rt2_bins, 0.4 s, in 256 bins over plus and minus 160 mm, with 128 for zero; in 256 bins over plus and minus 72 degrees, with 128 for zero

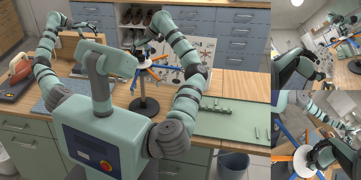R 452 90 1213, -2 -1 -100, -39 92 -1, 43, tips 13 11 105, 20 67 106, 5 67 105. L 516 427 1215, 4 -54 -84, -64 64 -43, 48, tips 13 -9 104, 18 -70 105, 3 -70 105. Base. Camera -454 -434 1879, 65 41 -64, 48 -87 -7

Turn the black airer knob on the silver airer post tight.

0 128 128 128 128 128 170 118 128 128 128 128 128 128 128 128 128 128 128 128 128 128 128 104 128 128 128 128 128 128 128 128 128 128 128 128
